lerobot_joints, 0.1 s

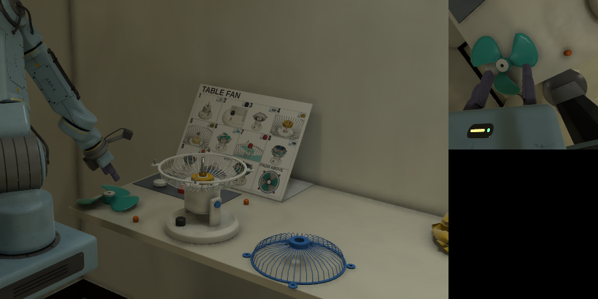R joints -60 44 -40 133 -13 -12 -108, 479 142 100, 48 -17 -86, -32 -95 1, 52. Torso joints 542. Camera -748 -1129 735, 77 56 -30, 60 -80 2
{"j1.pos": -60.1, "j2.pos": 44.4, "j3.pos": -40.4, "j4.pos": 132.9, "j5.pos": -13.3, "j6.pos": -11.6, "j7.pos": -108.3, "grip.pos": 72, "t1.pos": 542.1}

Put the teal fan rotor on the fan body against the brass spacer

{"j1.pos": -62.7, "j2.pos": 48.1, "j3.pos": -39.3, "j4.pos": 131.6, "j5.pos": -9.5, "j6.pos": -13.6, "j7.pos": -108.6, "grip.pos": 72, "t1.pos": 541.2}
